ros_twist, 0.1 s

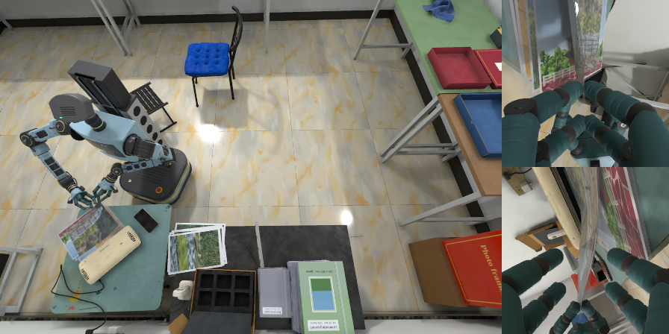R 401 -148 59, 39 90 -20, -43 -1 -90, 38, tips 19 -27 131, 19 27 131, -19 27 131, -19 -27 131. L 346 -93 92, 83 -35 -42, 39 -17 91, 0, tips 19 5 132, 19 -10 132, -19 -5 131, -19 5 131. Base. Camera 471 968 1462, -40 -15 -90, -31 95 -2

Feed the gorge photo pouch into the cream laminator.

right_twist: {linear: {x: 0.042, y: 0.083, z: -0.002}, angular: {x: 0.01, y: 0.05, z: 0.01}}
right_gripper: {position: 0.023}
right_thumb: {thumb_x: 0.000, thumb_y: 0.015, thumb_z: 0.002}
right_index: {index_x: 0.000, index_y: -0.019, index_z: -0.003}
right_middle: {middle_x: 0.000, middle_y: -0.019, middle_z: -0.003}
right_ring: {ring_x: 0.000, ring_y: 0.019, ring_z: -0.003}
left_twist: {linear: {x: 0.000, y: 0.000, z: 0.000}, angular: {x: 0.00, y: 0.00, z: 0.00}}
left_gripper: {position: 0.000}
left_thumb: {thumb_x: 0.000, thumb_y: 0.000, thumb_z: 0.000}
left_index: {index_x: 0.000, index_y: 0.000, index_z: 0.000}
left_middle: {middle_x: 0.000, middle_y: 0.000, middle_z: 0.000}
left_ring: {ring_x: 0.000, ring_y: 0.000, ring_z: 0.000}
cmd_vel: {linear: {x: 0.000, y: 0.000}, angular: {z: 0.00}}
